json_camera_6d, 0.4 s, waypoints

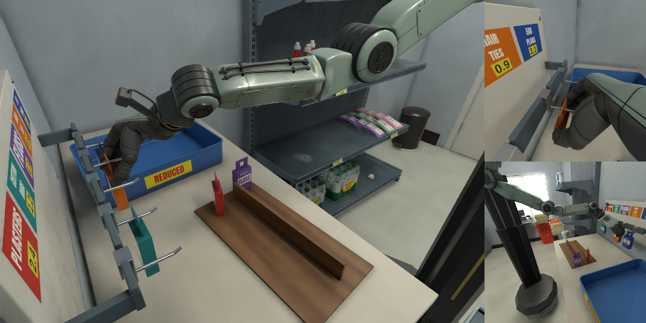R -270 21 564, -48 86 17, -55 -45 70, 53, tips 19 21 148, 27 92 150, 5 93 150, -16 87 146. Camera 552, -1 -84 -54
{"arm": {"position": [-0.270, 0.021, 0.564], "rotation": [-0.678, -0.243, -0.694, -0.554, -0.451, 0.700], "gripper": 0.053, "thumb": [0.019, 0.021, 0.148], "index": [0.027, 0.092, 0.150], "middle": [0.005, 0.093, 0.150], "ring": [-0.016, 0.087, 0.146]}}

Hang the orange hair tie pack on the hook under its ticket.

{"arm": {"position": [-0.271, 0.019, 0.565], "rotation": [-0.678, -0.243, -0.694, -0.554, -0.451, 0.700], "gripper": 0.038, "thumb": [0.020, 0.030, 0.147], "index": [0.027, 0.085, 0.149], "middle": [0.005, 0.089, 0.149], "ring": [-0.016, 0.087, 0.146]}}
